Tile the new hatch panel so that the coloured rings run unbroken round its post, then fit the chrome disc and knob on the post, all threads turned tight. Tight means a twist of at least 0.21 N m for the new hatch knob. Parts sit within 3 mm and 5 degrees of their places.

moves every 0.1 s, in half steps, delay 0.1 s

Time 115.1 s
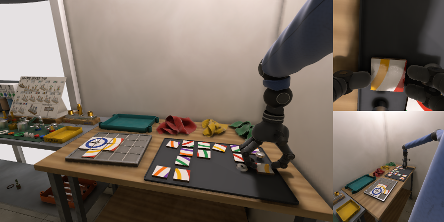C517 R588593375500600500402500518051t500463661i515536662m485536662e547470280

R498504499
R498500499
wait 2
Rt500505498i500495498m500495498
hold
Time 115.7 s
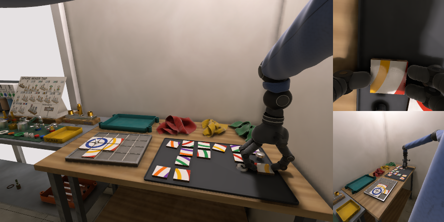C517 R588594375500600500402500518051t500463661i515536662m485536662e547470280

Ri500495498m500495498
Rt500499499i500501500m500501500
Rt500501499i500500501m500499500
Rt500502499i500499500
Rt500502499i500498499m500499499
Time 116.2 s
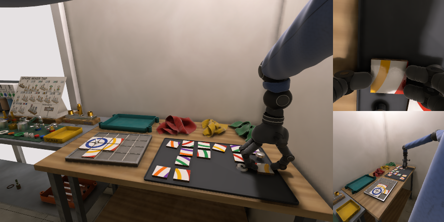C517 R588594375500600500402500518046t500465659i515534660m485534660e547470280

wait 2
Rt500504498i500498499m500498499
Ri500497499m500497499
Rt500505498
Rm500496499
R498494499
R498492499
R496490499
R496486501
R496472499
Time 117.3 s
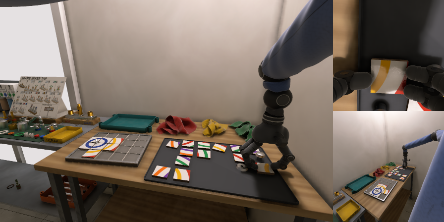C517 R587593375500600500402500518046t500465659i515534660m485534660e547470279

R494448500499498498500
R479436500499496498500e496470501
R460438506500490500500
R433452508498484501500
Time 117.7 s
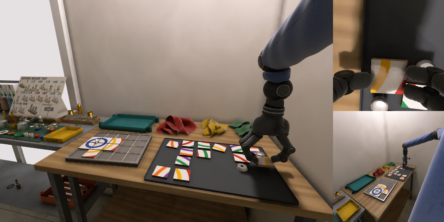C517 R585583375501600500401501516046t500465659i515534660m485534660e546464277

R409466511498478501500
R388480515500472500500
R372490514501468502500e498492501
R366496513499468502500e497490511
